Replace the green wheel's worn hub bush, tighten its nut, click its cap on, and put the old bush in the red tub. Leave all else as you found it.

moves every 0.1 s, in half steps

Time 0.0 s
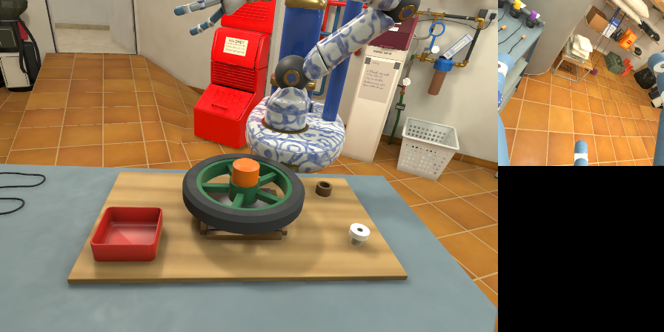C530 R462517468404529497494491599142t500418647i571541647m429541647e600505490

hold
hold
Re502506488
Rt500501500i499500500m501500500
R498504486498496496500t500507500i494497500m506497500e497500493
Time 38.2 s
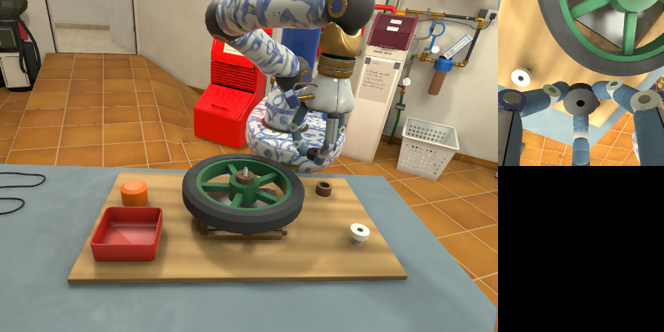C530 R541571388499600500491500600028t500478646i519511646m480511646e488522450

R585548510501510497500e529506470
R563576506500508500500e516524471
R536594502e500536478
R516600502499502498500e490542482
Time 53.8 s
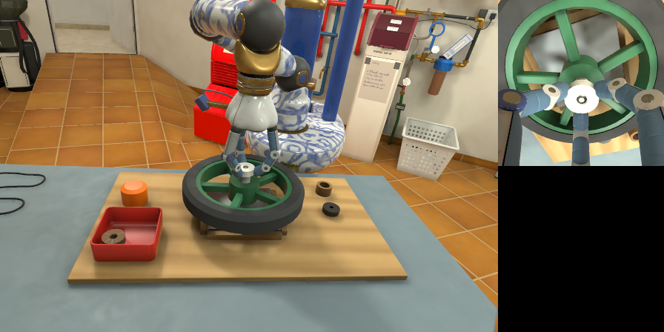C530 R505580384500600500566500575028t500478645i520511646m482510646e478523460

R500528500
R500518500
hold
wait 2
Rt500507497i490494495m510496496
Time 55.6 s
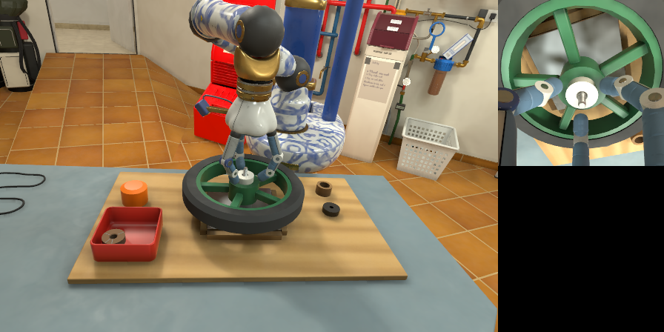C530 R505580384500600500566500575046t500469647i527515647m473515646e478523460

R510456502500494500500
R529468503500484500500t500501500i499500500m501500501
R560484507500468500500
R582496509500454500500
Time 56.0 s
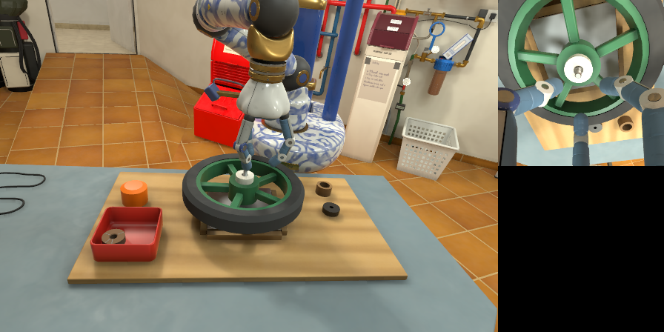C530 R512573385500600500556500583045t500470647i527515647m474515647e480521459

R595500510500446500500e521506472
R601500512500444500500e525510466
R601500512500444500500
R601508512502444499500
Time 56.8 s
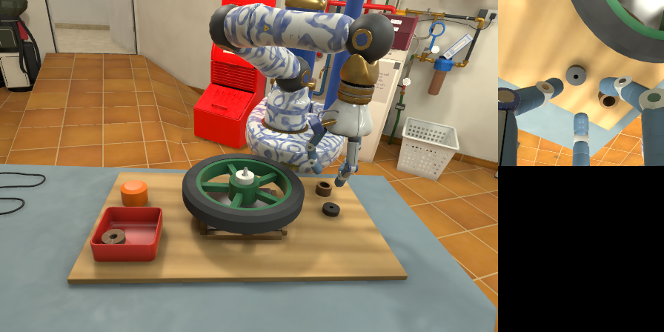C530 R551583389500600500484500599044t500470647i526515647m474515647e491526444

R516562502e497526488
R503538503e495520493
R498516501e497510497
R500502500500500500500
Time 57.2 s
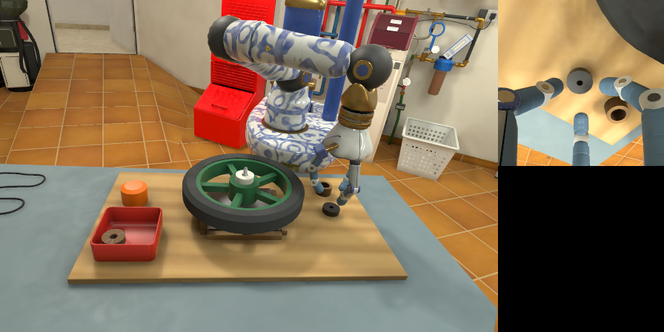C530 R553592389500600500480500598044t500470647i526515647m474515647e491531442

R500498500
hold
R500512500
R502534499
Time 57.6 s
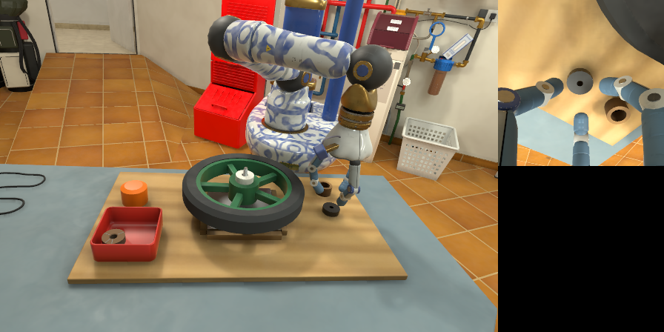C530 R553593389500600500480500598044t500470647i526515647m474515647e491531442

R504546498t500505500i495497500m505497500
R502546499
R500532500t500505500i495497500m505497500
R500514500t500505500i495497500m505497500
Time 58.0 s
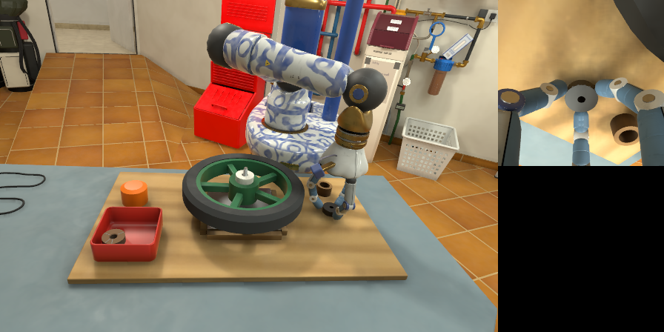C530 R553602389500600500480500598034t500475647i522513647m479513647e491535441

Rt500505500i495497500m505497500
Rt500503499i496497498m504497498
Rt500509495i487492493m512493493
R500490500t500515492i480488488m520488488
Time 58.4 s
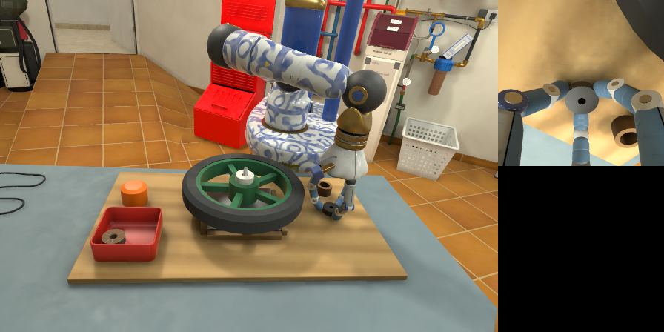C530 R553602389500600500480500598030t500477647i520511647m480511647e491535441

R498468501t500518491i478488487m522488487e500492504
R494442500t500517492e499482509
R485418500t500516493e500466515
R471406497i479488488e496462521
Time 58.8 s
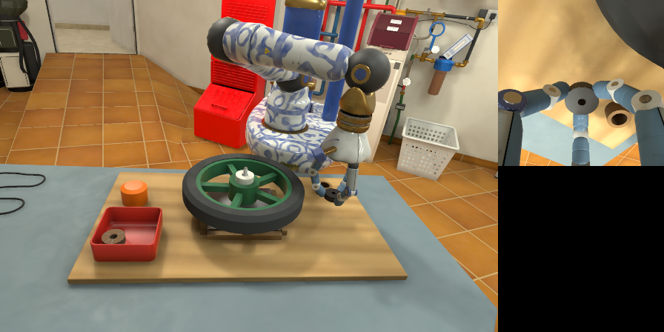C530 R552591389500600500480500598028t500478646i519511646m481511646e491530443

R450410495
R431426492
R414444491
R403464491
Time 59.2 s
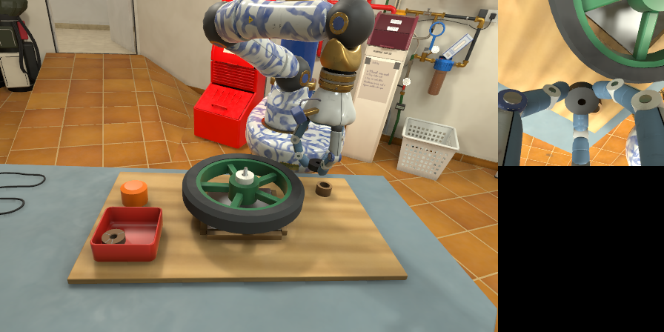C530 R538574387500600500480500598028t500478646i519511646m481511646e486524450

R398482491e465508530
R396492490
R395498488
R409500491501498502500
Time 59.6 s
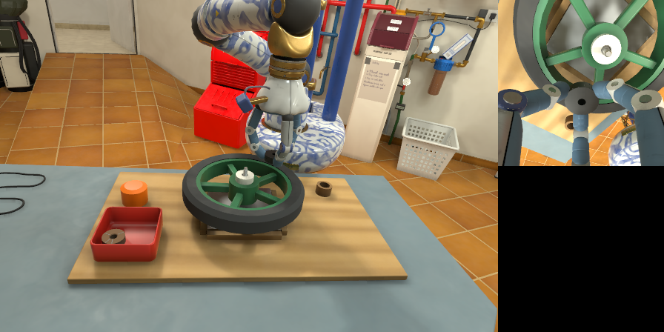C530 R518572385500600500480500598028t500478646i519511646m481511646e479526456

R430500493
R456500495e490510507
hold
hold
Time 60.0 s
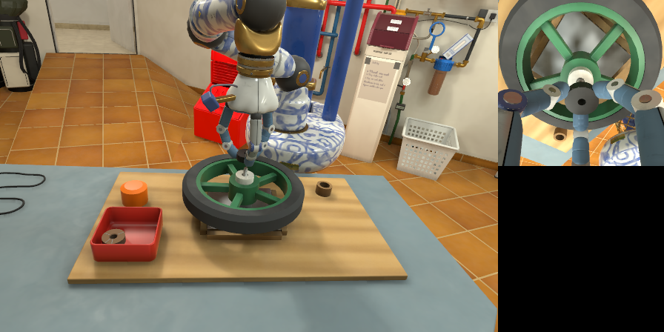C530 R505572384500600500479500598028t500478646i519511646m481511646e477527458

hold
R500500500
R500502500
R500510500
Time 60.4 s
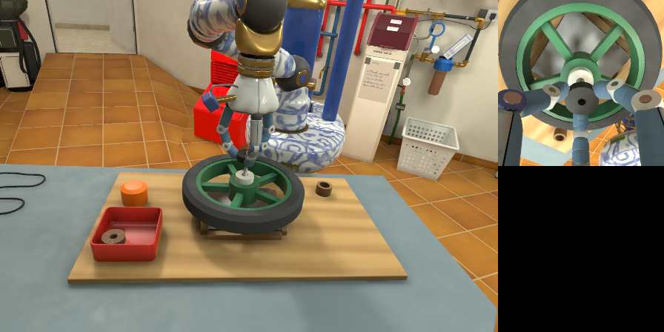C530 R505572384500600500479500598028t500478646i519511646m481511646e477527458

R502518499
R502520499
R500518500
R500516500
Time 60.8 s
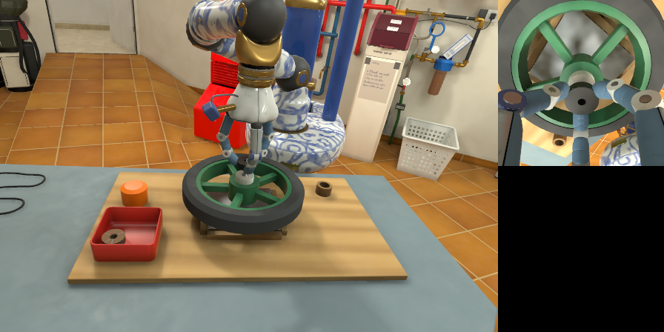C530 R505576384500600500479500598028t500478646i519511646m481511646e476529458

R500516500
R500510500
hold
hold
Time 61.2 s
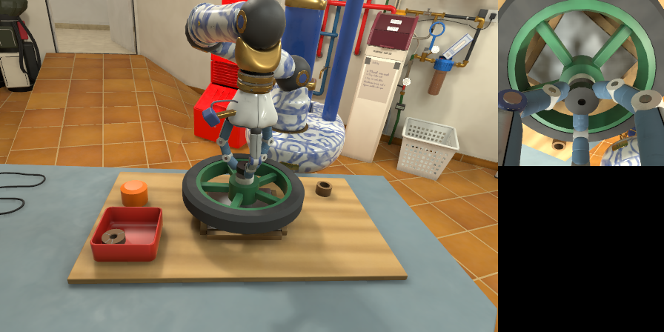C530 R505578384500600500479500598028t500478646i519511646m481511646e476530458

R498502501500514500500t500525487i469483479m531484479
R498502501500530500500t500531482i463479471m537480471
R498502501500548500500t500531481i462480470m538479470e501496502
R498500501500564500500m537478470
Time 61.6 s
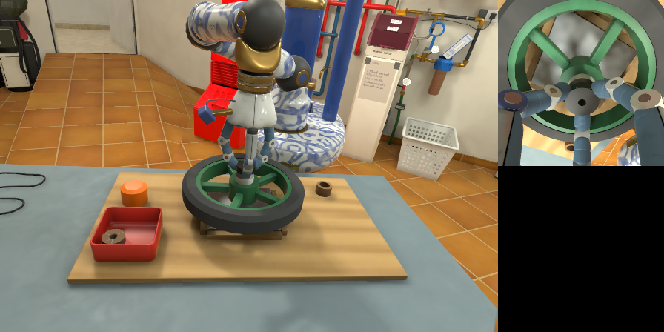C530 R505578384500600500499500600027t500479645i520509646m482513646e476529459

R498500501500586500500t500530482i461482470m536477470
R498500501500604500500e506480508
R498500501500610500500
R499500503500612500500
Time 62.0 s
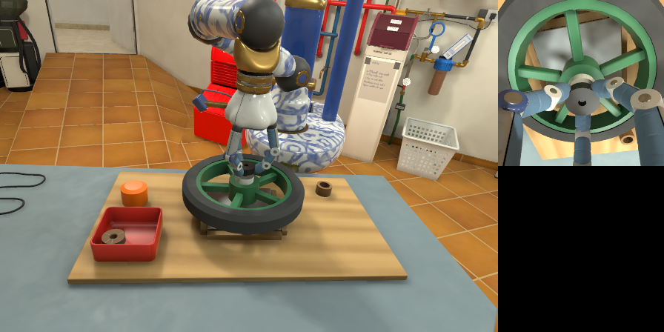C530 R505578384500600500557500582027t500479645i520509646m482513646e478524460

R499500503500612500500i460483469m536475469e508476509
R501500502500612500500
R501500502500612500500e513474505
R501502502500612500500
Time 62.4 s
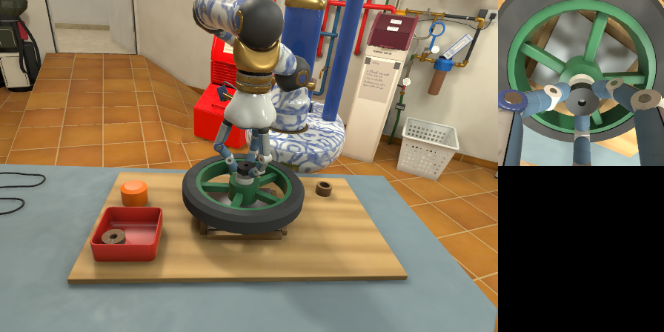C530 R505578384500600500599500513027t500479645i519510646m482512646e480519462

R501502502500612500500e516474506
R501500502500612500500
R500502500500612500500e519474503
R502502499500612500500i460483470m536476470
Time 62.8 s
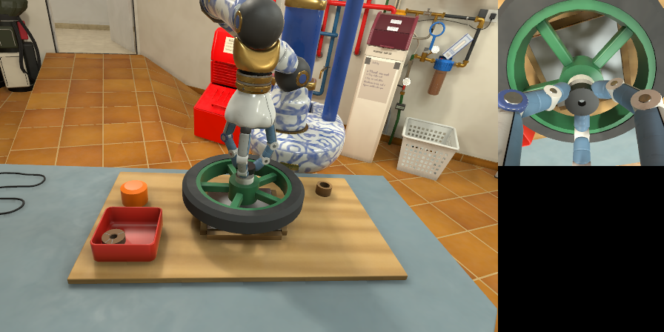C530 R505578384500600500569500428027t500479645i519510645m482512646e484512463

R500502500500612500500
R500502500500610500500e522476501
R502502499502612499500
R500502500502610499500
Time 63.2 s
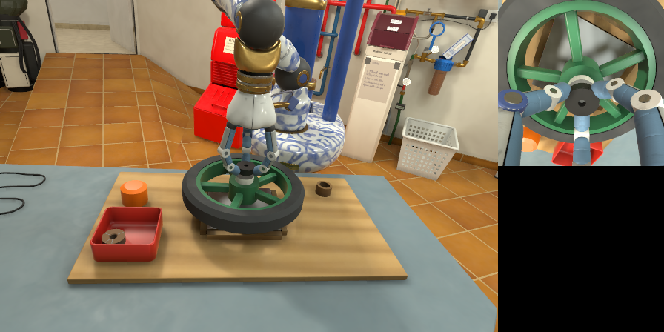C530 R505578384500600500493500400027t500479645i519510646m482512646e489507464

R500502500500610500500e526476500
R500502500500610500500i460484470m536475470
R500502500500612500500e528480499
R500502500501612502500
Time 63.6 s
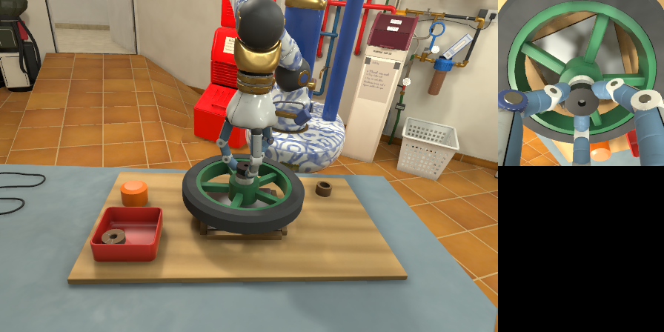C530 R505578384500600500422500438027t500479645i519510646m481512646e495501464

R500502500501612502500e527484497
R500502500500612500500
R500502500500610500500
R500502500500612500500e527486497
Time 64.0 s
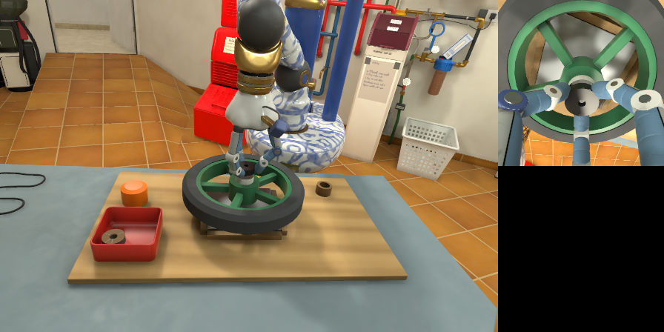C530 R505578384500600500401500516027t500479645i519510646m481512646e502498463

R498502501500612500500i460485470
R498502501500606500500t500523488i469485480m529480480
R501502502501578502500t500508497i488496495m511493495
R501502502500544500500t500499500i500500501m500501500e506498498
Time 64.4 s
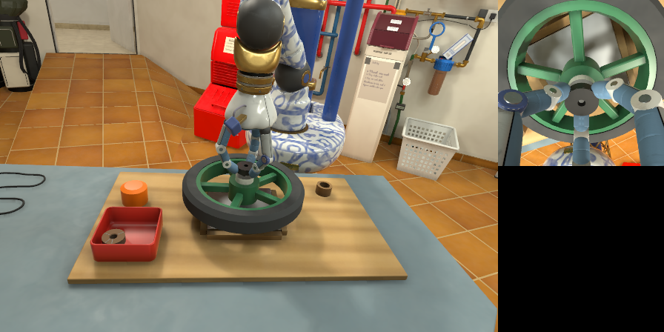C530 R505578384500600500438500578028t500479646i519510646m481512646e507495463

R501502502500508500500i501501500m499500500
R501502502500476500500t500499500m499500500
R500502500500436500500t500499500i501502500m499501500
R500502500500404500500t500495500i504503500m495503500e474512500
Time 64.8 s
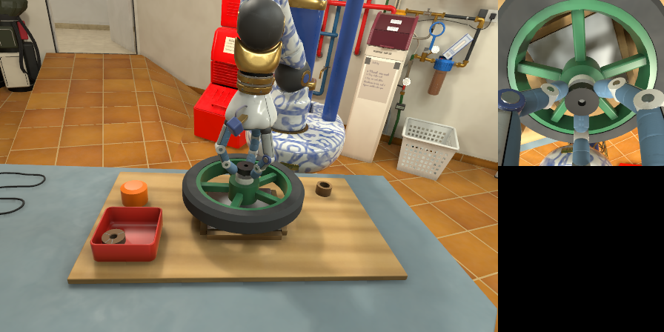C530 R505579384500600500426500567033t500476646i521512646m479513647e506496463

R500500500500390500500t500490500i508505500m492505500
R500500500500390500500t500492500i506504500m493504500
R500500500500390500500t500496500m496502500e470516502
R500500500500388500500m499500500
